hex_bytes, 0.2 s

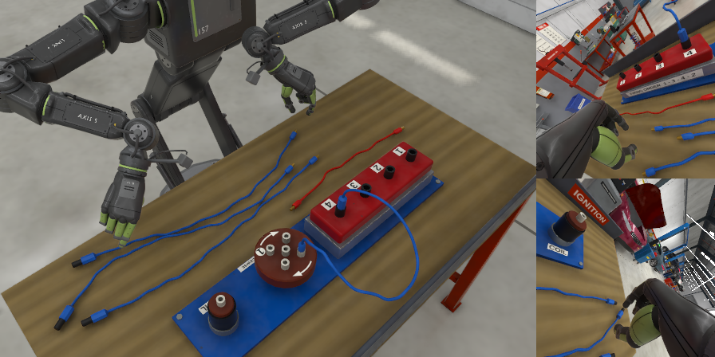R -308 861 585, -34 92 -19, 7 -18 -98, 19, tips 15 23 124, 15 70 125, 6 44 74, -10 41 66, -21 39 59. L 91 842 975, 10 99 5, -95 9 29, 15, tips 15 -25 124, 15 -69 126, 6 -43 74, -10 -40 66, -21 -39 59. Base. Camera 1004, 0 76 66, 100 0 0

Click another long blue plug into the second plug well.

6947699977CF6A96BBCF680080080080080080080080080080080080080080080073B8929817E4625879D60800800800800800800800800800800800800800800800800800800
